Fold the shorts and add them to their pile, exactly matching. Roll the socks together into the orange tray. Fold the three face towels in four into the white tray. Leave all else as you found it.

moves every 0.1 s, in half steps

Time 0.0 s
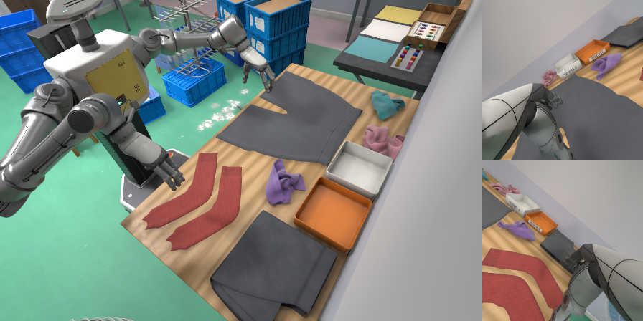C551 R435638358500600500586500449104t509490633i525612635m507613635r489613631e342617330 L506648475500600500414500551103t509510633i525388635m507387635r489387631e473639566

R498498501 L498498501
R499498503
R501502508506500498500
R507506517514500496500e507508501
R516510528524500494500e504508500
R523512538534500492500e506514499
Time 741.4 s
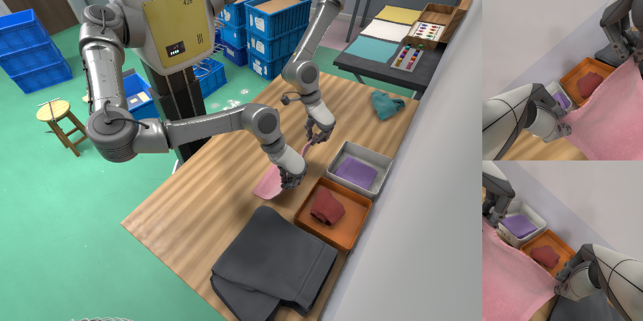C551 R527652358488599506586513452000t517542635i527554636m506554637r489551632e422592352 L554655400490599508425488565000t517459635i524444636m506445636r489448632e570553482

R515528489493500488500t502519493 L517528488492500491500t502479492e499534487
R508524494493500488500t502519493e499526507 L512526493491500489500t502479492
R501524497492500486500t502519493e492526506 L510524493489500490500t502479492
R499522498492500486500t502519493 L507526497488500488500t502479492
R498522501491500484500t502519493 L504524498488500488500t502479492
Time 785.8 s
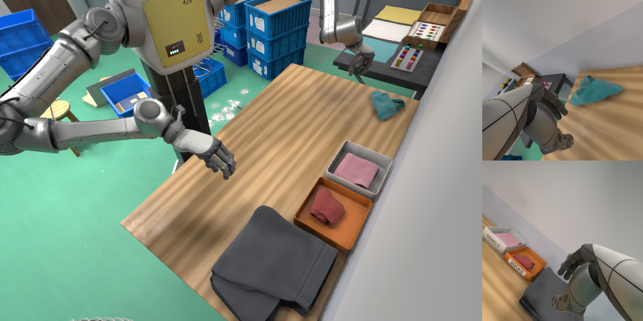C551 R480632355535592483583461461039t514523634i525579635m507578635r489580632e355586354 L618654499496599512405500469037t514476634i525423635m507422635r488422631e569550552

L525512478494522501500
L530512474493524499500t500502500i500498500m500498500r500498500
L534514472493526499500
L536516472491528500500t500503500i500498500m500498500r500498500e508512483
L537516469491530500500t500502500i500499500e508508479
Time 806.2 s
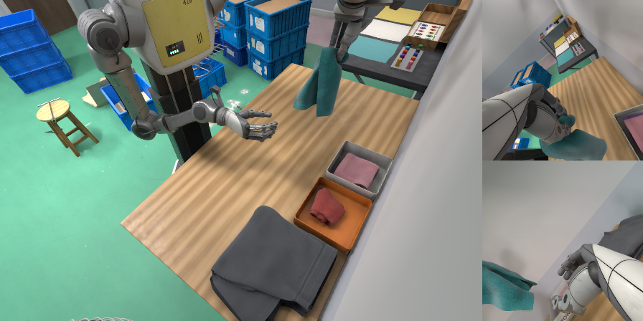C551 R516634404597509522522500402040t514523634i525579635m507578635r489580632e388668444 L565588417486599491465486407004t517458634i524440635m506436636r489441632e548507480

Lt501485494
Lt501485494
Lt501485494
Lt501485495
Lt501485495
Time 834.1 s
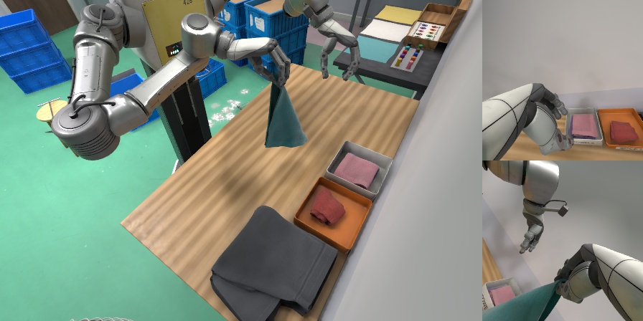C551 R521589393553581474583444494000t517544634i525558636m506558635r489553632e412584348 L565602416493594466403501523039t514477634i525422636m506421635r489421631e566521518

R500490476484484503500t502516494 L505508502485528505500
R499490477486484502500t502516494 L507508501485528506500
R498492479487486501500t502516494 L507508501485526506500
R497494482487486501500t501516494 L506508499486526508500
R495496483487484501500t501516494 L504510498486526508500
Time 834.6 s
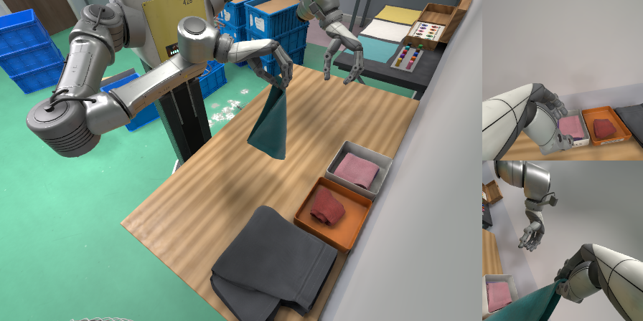C551 R521587387555578472583446512000t517544634i525559636m506558635r489553632e404578346 L567605416478588458411500546039t514477634i525422636m506421635r489421631e569530531

R495496483490482502500t501516494 L502512495487528510500
R495498483490482502500t501516494 L503512492488528512500
R495498483489482500500t501516494 L502514488487528514500
R493496483487482501500t501516494 L500514489487528514500
R494496485488482503500t501516494 L499516487487528514500
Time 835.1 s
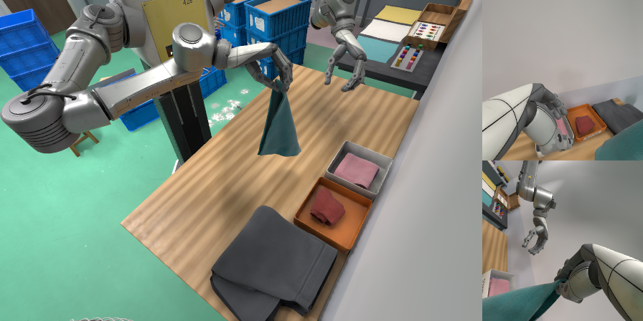C551 R521587383558577473581450531000t518544634i525559636m506558635r489553632e396573345 L567608413458580457426497567039t514477634i525422636m506421635r489421631e570536536

R494496485490482502500t501516494 L498516486487528514500
R494496485492482501500t501516494 L498516486487528514500
R494498485492482501500t501516494 L498514486486528513500
R494498487490482502500t501516494 L497512484486524513500
R493498488492484501500t501516494 L496514486488522514500e511522465
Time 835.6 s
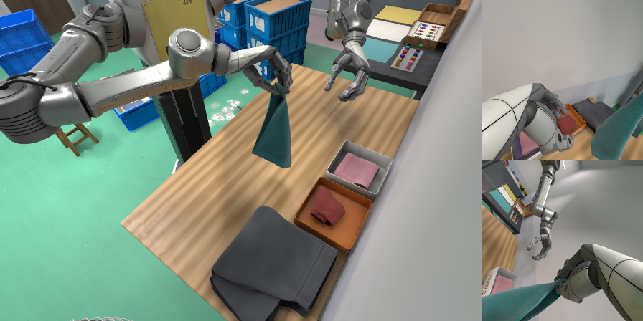C551 R520586379561575476575455548000t518544634i525559636m506558635r489553632e390565345 L566612409439569461444498583039t514477634i525422636m506421635r489421631e573541531

R494496492492486501500t501516494 L494512487492522512500e510522463
R496498491494488501500t501516494 L495512489493520509500e509520461
R497496493496488500500t501516494 L496508491492516508500e507516466
R495498493496490500500t501516494 L497506493492512508500
R494496496t501516494
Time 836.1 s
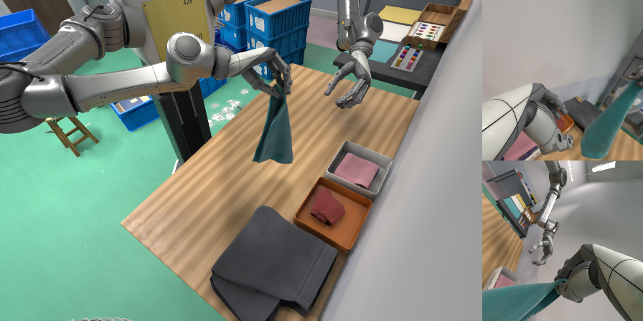C551 R520586377563574478570457558000t518544634i525559636m506558635r489553632e387559345 L565615407428561467458500591039t514477634i525422636m506421635r489421631e575545524

Rt501516494 L497500499498502501500
Rt501516494
Rt501516494
Rt501516494
Rt501516494
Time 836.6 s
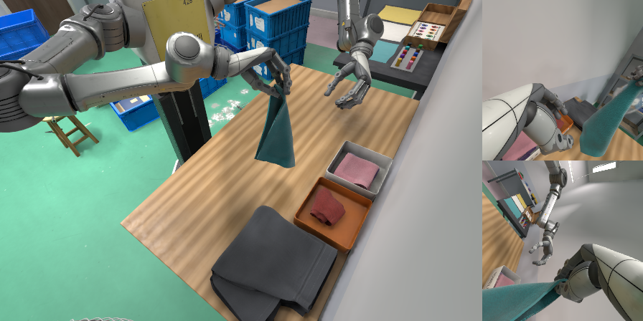C551 R520586377563574478570457558000t518545634i525559636m506558635r489553632e387558346 L565615407428561467458500591039t514477634i525422636m506421635r489421631e575545523

Rt501516494
Rt501516494 L497498499
Rt501516494
Rt501516494
Rt501516494
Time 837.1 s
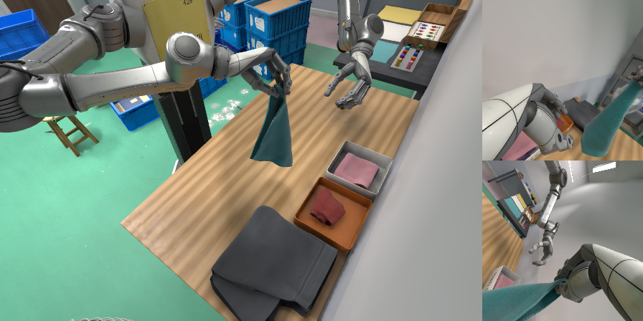C551 R520586377563574478570457558000t518545634i525559636m506558635r489553632e387558346 L565615407428561466458500591039t514477634i525422636m506421635r489421631e575546523

Rt501516494
Rt501516494
Rt501516494
Rt501516494
Rt501516494
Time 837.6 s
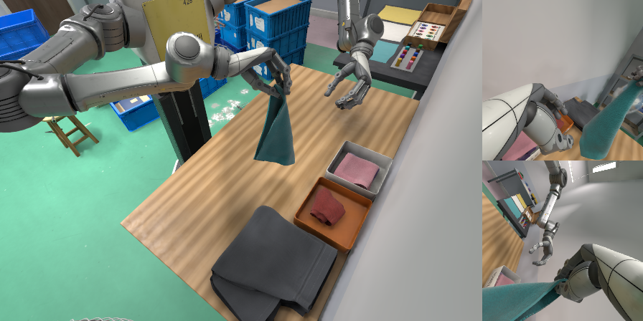C551 R520586377563574478570457558000t518545634i525559636m506558635r489553632e387558345 L565615407428561466458500591039t514477634i525422636m506421635r489421631e575546523

Rt501516494
Rt501516494
Rt501516494
Rt501516494
Rt501516494
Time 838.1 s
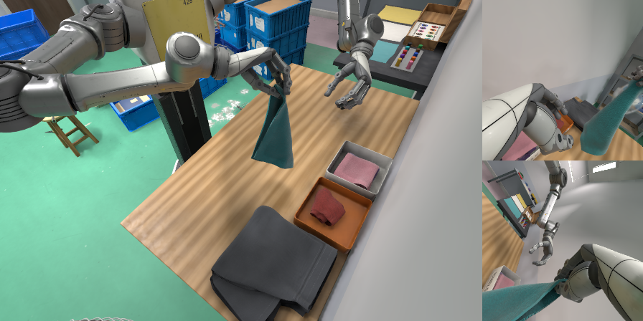C551 R520586377563574478570457558000t518545634i525559636m506558635r489553632e387558345 L565615407428561466458500591039t514477634i525422636m506421635r489421631e575546523

Rt501516494i497487495
Rt501516494
Rt501516494
Rt501516494
Rt501516494
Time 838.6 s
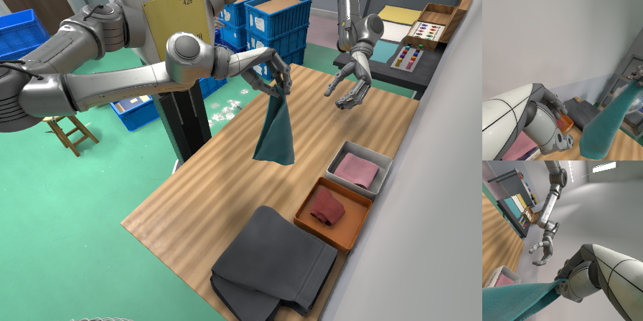C551 R520586377563574478570457558000t518545634i525559636m506558635r489553632e387558346 L565615407428561466458500591039t514477634i525422636m506421635r489421631e575546523

Rt501516494
Rt501516494
Rt501516494i498487495
Rt501516494
Rt501516494
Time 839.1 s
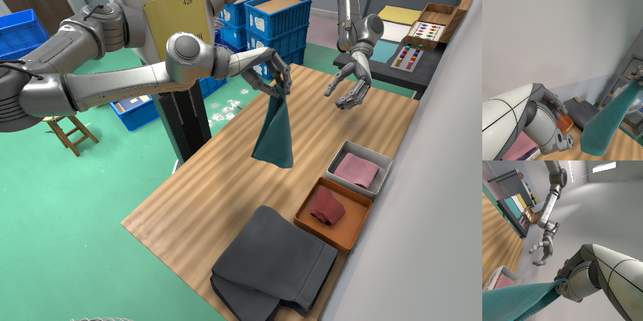C551 R520586377563574478570457558000t518545634i526559636m506559635r489553632e387558346 L565615407428561466458500591039t514477634i525422636m506421635r489421631e575546523

Rt501516494
Rt501516494
Rt501516494
Rt501516494
Rt501516494
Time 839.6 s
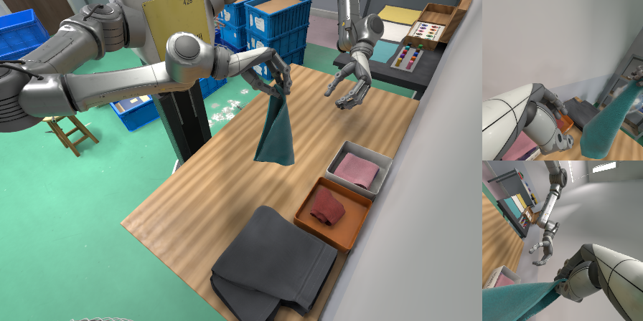C551 R520586377563574478570457558000t518545634i526559636m506559635r489553632e387558346 L565615407428561466458500591039t514477634i525422636m506421635r489421631e575546523

Rt501516494
Rt501516494
Rt501516494
Rt501516494
Rt501516494
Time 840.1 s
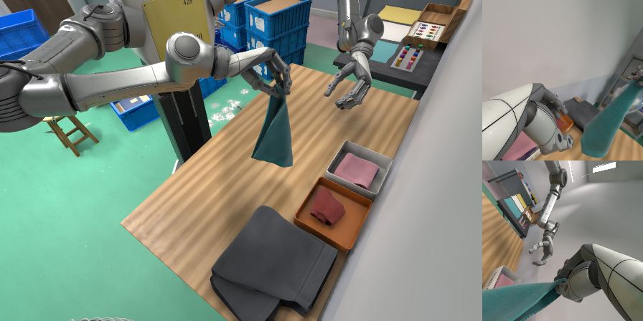C551 R520586377563574478570457558000t518545634i526559636m506559635r489553632e387558346 L565615407428561466458500591039t514477634i525422636m506421635r489421631e575546523

Rt501516494
Rt501516494
Rt501516494
Rt501516494
Rt501516494
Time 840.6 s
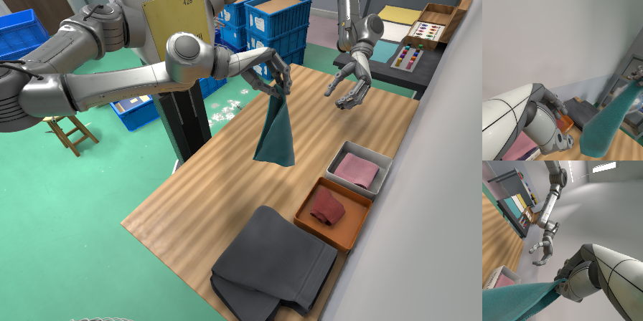C551 R520586377563574478570457558000t518545634i526559636m506559635r489553632e387558346 L565615407428561466458500591039t514477634i525422636m506421635r489421631e575546523

Rt501516494
Rt501516494
Rt501516494
Rt501516494
Rt501516494
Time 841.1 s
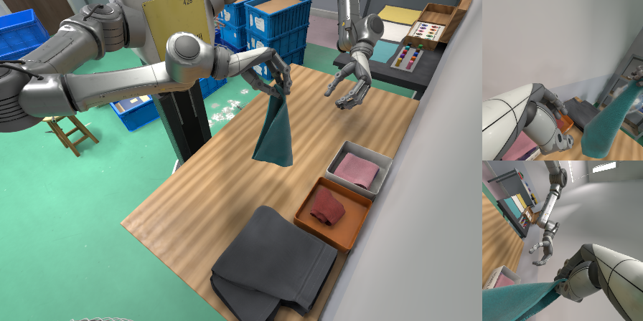C551 R520586377563574478570457558000t518545634i526559636m506559635r489553632e387558346 L565615407428561466458500591039t514477634i525422636m506421635r489421631e575546523

Rt501516494
Rt501516494
Rt501516494
Rt501516494
Rt501516494
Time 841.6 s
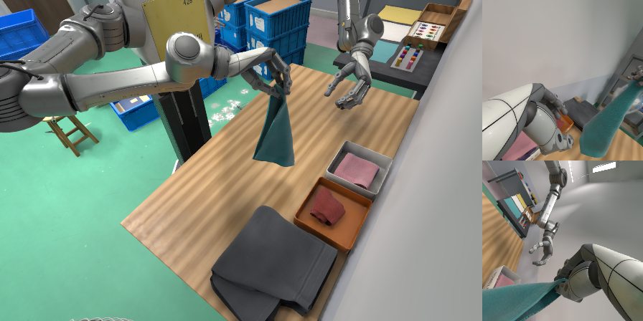C551 R520586377563574478570457558000t518545634i526559636m506559635r489553632e387558346 L565615407428561466458500591039t514477634i525422636m506421635r489421631e575546523

Rt501516494
Rt501516494
Rt501516494
Rt501516494
Rt501516494
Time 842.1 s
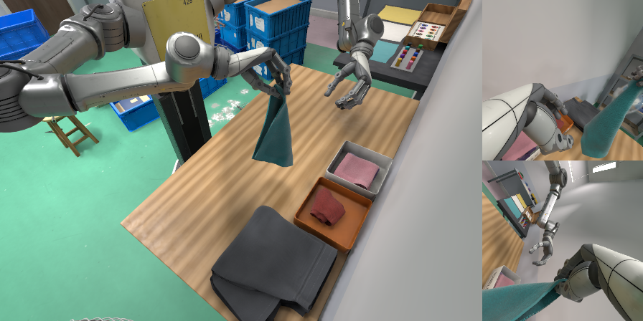C551 R520586377563574478570457558000t518545634i526559636m506559635r489553632e387558346 L565615407428561466458500591039t514477634i525422636m506421635r489421631e575546523

Rt501516494
Rt501516494
Rt501516494
Rt501516494
Rt501516494
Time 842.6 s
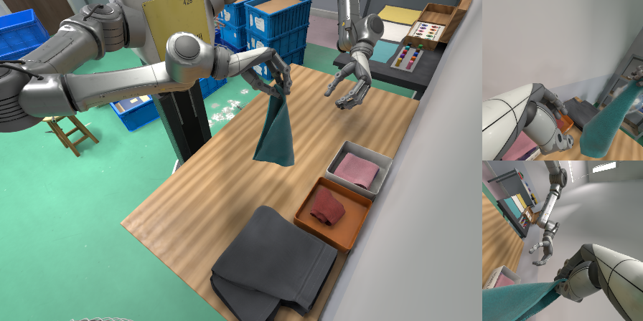C551 R520586377563574478570457558000t518545634i526559636m506559635r489553632e387558346 L565615407428561466458500591039t514477634i525422636m506421635r489421631e575546523

Rt501516494
Rt501516494
Rt501516494
Rt501516494
Rt501516494
Rt501516494
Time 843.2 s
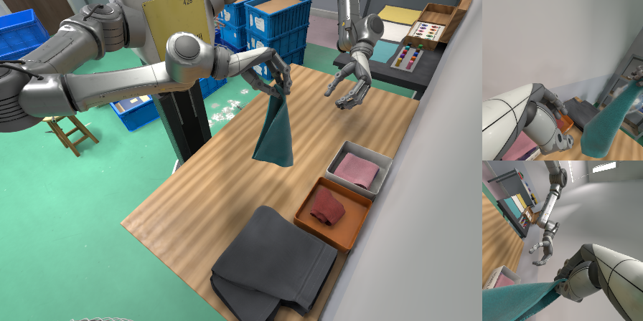C551 R520586377563574478570457558000t518545634i526559636m506559635r489553632e387558346 L565615407428561466458500591039t514477634i525422636m506421635r489421631e575546523

R498498501501502502500t501516494 L496500502
R498498501501508502500t501516494 L494500502
R498498501502514504500t501516494 L494500502500498500500
R498498501502516504500t501516494 L494500502
R498498501502518504500t501516494 L493500503500496500500
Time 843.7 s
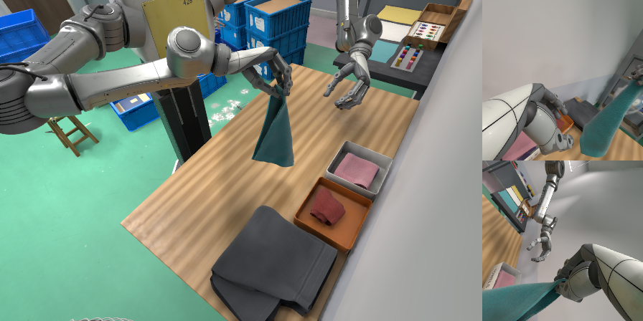C551 R520586376560576474575459551000t518545634i526559636m506559635r489553632e388559345 L565615407428561466457500590039t514477634i525422636m506421635r489421631e575546524

R498498501502518504500t501516494 L492500501498496501500m500501500
R498498501502520506500t501516494 L492502501498496501500
R498498501502524506500t501516494e523498499 L492502501
R500498500502526506500t501516494 L492502501501496502500
R499498498502526506500t501516493 L492502501
